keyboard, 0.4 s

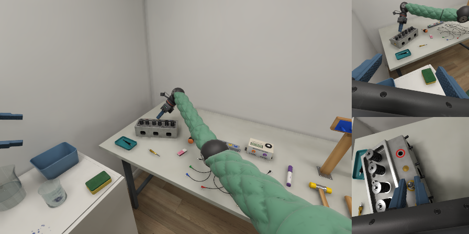R -115 549 933, -63 78 -5, 24 26 94, 17. L -532 307 433, 69 39 61, 51 33 -79, 110. Camera 636, 0 51 86, 100 -1 0

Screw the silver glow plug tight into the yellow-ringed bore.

R> q1 x17
